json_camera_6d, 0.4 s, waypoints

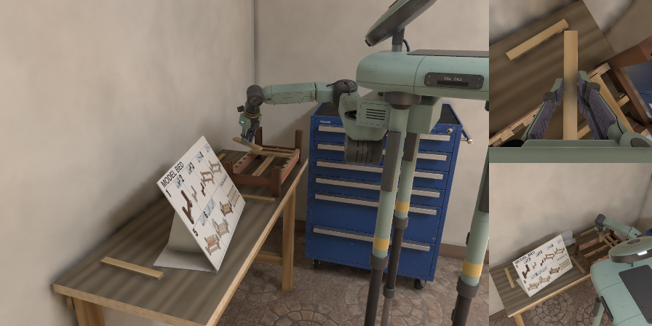R 8 -108 1732, -14 68 72, 80 -35 49, 23. Base. Camera 660, -2 -93 -36
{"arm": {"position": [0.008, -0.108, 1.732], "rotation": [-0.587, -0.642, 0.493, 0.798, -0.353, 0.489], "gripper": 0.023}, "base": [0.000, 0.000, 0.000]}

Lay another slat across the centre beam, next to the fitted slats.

{"arm": {"position": [0.071, -0.088, 1.688], "rotation": [-0.808, -0.537, 0.244, 0.525, -0.466, 0.712], "gripper": 0.000}, "base": [0.000, 0.000, 0.000]}
